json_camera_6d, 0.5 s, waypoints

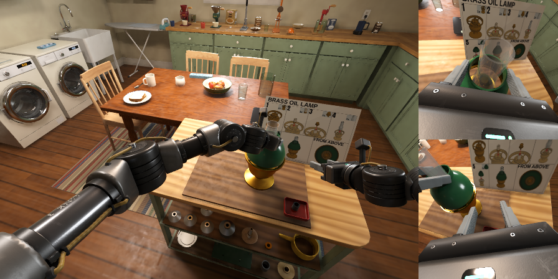R 374 82 634, -8 -10 99, 100 -7 7, 50. L 228 -8 726, 52 -3 85, 79 40 -47, 79. Camera 725, 0 -76 -65
{"right": {"position": [0.374, 0.082, 0.634], "rotation": [-0.059, -0.993, -0.106, 0.995, -0.066, 0.071], "gripper": 0.050}, "left": {"position": [0.228, -0.008, 0.726], "rotation": [0.325, -0.916, -0.236, 0.787, 0.401, -0.469], "gripper": 0.079}}

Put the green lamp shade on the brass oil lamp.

{"right": {"position": [0.374, 0.081, 0.634], "rotation": [-0.059, -0.993, -0.106, 0.995, -0.067, 0.071], "gripper": 0.050}, "left": {"position": [0.228, 0.004, 0.736], "rotation": [0.325, -0.915, -0.238, 0.786, 0.401, -0.470], "gripper": 0.070}}
